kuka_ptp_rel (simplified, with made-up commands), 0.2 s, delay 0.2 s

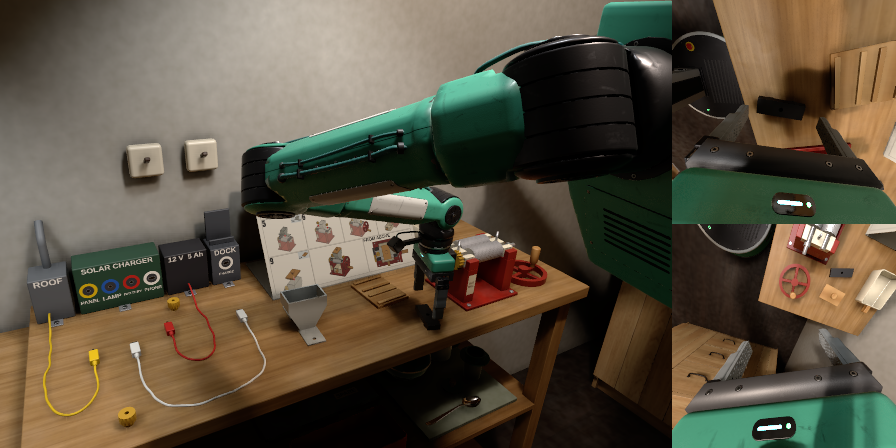R joints 98 55 -96 104 -85 89 -82, 578 -305 1193, 0 0 -100, 77 64 0, 100. L joints 64 35 -99 107 62 -74 -19, 471 117 903, 0 -1 -100, 99 -13 0, 101. Torso joints 812. Base. Camera -281 598 1447, 86 -31 -40, -32 -95 3

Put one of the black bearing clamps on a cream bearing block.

L: PTP_REL {A1 -1.43, A2 -0.88, A3 -1.00, A4 -1.14, A5 -2.01, A6 0.92, A7 -0.21}
